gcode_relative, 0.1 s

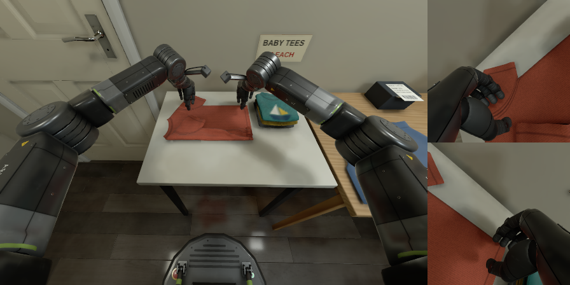R 679 -107 826, 0 0 -100, 100 7 0, 28, tips 15 25 124, 21 68 125, 4 68 125, -12 69 121, -28 71 109. L 676 110 821, -15 1 -99, -98 10 15, 31, tips 15 -24 124, 21 -70 126, 4 -70 125, -12 -71 122, -27 -73 110. Base. Camera 169 1 1238, 59 1 -81, 1 -100 0

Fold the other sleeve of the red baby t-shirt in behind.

T1 G91 G1 X0.4 Y-0.9 Z-0.8 A0.0 B0.0 C0.0 S28.0
T2 G91 G1 X12.1 Y0.0 Z0.3 A-0.2 B-1.3 C-0.8 S31.3
